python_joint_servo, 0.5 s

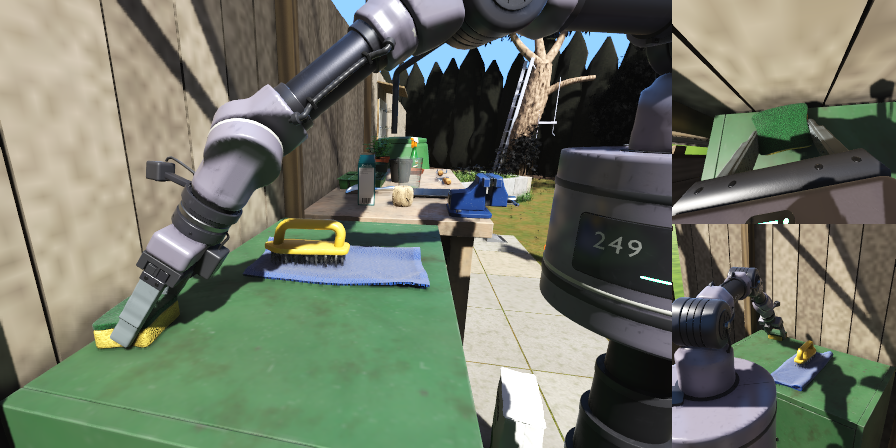R joints 21 81 46 -30 24 29, 728 -314 22, 46 -34 -82, -58 -81 0, 76. Torso joints 278. Camera 727 156 251, -51 -82 -26, -85 53 -1
arm.servo_j([0.374, 1.413, 0.805, -0.528, 0.413, 0.499])
arm.gripper.move(0.076)
torso.move(0.278)

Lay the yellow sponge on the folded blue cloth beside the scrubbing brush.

arm.servo_j([0.389, 1.291, 0.938, -0.427, 0.375, 0.367])
arm.gripper.move(0.074)
